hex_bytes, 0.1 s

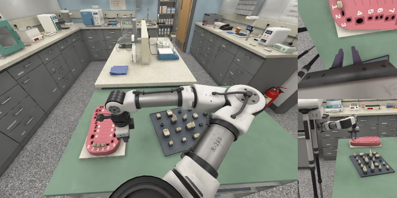R -107 485 275, 0 100 0, -15 0 99, 26. Base. Head -3 42. Camera 608, 0 67 74, 100 0 0

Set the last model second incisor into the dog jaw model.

6A77DA8027FC80A7D2C40800800800800800
